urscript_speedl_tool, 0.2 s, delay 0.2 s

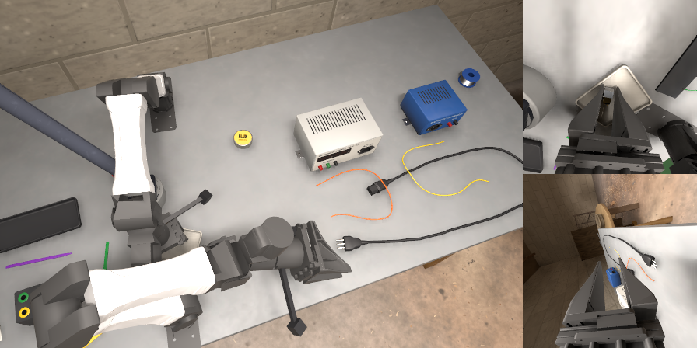R 172 751 181, 91 38 16, -36 93 -11, 30. L -169 896 303, 3 100 8, 49 6 -87, 21. Camera 915, 2 88 47, 100 -2 0

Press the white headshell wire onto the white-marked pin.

speedl(in_tool([0.000, 0.000, 0.000, 0.00, 0.00, 0.00]), a=5) # right
rq_move(154) # right
speedl(in_tool([0.001, 0.020, -0.082, -0.06, -0.02, 0.02]), a=5) # left
rq_move(134) # left
